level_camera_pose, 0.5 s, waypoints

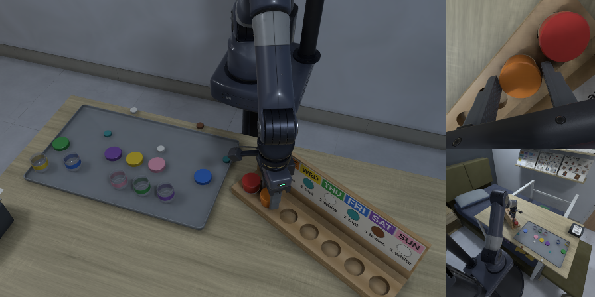R 100 818 601, 0 100 -1, -22 1 98, 50. Base. Camera 871, -1 74 68, 100 1 0
R525704400500600499478501598050 B500500500

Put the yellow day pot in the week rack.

R521694401500600499478501598050
